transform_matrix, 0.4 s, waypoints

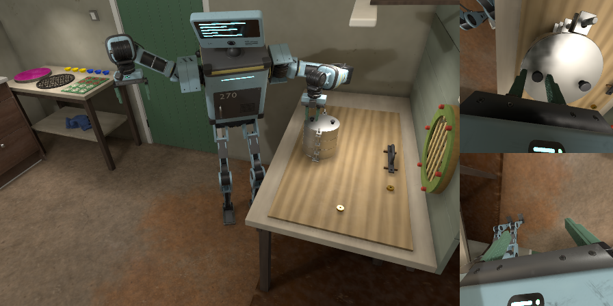R 379 -484 428, 0 0 -100, 0 -100 0, 110. L 360 334 202, 0 -1 -100, 50 87 -1, 38. Base. Camera 1635 -206 973, -81 7 -58, 14 99 -7
right matrix: 1.000 0.000 0.001 0.379 0.000 -1.000 0.000 -0.484 0.001 0.000 -1.000 0.428; gripper: 0.110
left matrix: -0.869 0.496 0.002 0.360 0.496 0.868 -0.009 0.334 -0.006 -0.007 -1.000 0.202; gripper: 0.038
base: 0.000 0.000 0.000

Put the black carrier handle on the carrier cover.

right matrix: 1.000 0.000 0.001 0.379 0.000 -1.000 0.000 -0.485 0.001 0.000 -1.000 0.428
left matrix: -0.921 0.389 -0.001 0.367 0.388 0.921 -0.020 0.348 -0.007 -0.019 -1.000 0.238
